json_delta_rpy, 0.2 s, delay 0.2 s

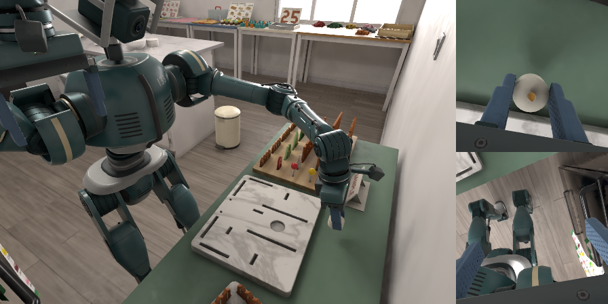R 270 -239 393, 0 0 -100, 0 -100 0, 110. L 622 167 67, 26 5 -96, 18 -98 0, 36. Base. Camera 700 -355 573, -54 64 -55, 77 64 -1

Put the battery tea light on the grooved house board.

{"left": {"position": {"x": -37.0, "y": -23.8, "z": 2.3}, "grip": 0.28}}
